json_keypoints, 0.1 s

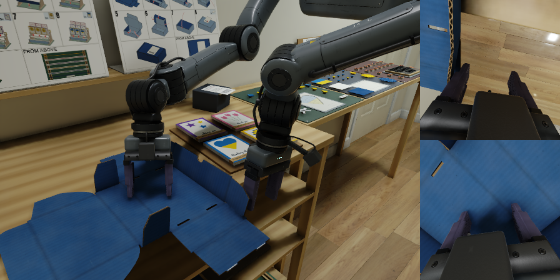R 658 -40 18, 17 25 -95, 84 -55 0, 74. L 477 127 17, 13 1 -99, -99 -4 -13, 70. Base. Camera 913 476 423, -57 -69 -44, -78 62 3
{"right": {"points": [638.6, -69.4, 132.9, 619.2, -14.0, 18.2, 697.7, -65.2, 18.5]}, "left": {"points": [461.7, 125.9, 135.8, 433.0, 125.3, 10.9, 522.0, 129.0, 22.8]}, "base": [0.0, 0.0, 0.000]}

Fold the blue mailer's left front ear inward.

{"right": {"points": [634.0, -69.0, 124.4, 613.7, -14.1, 9.5, 692.6, -65.4, 9.7]}, "left": {"points": [491.2, 121.9, 135.8, 462.6, 121.0, 10.8, 551.9, 124.7, 22.9]}, "base": [-0.1, 0.0, 0.000]}
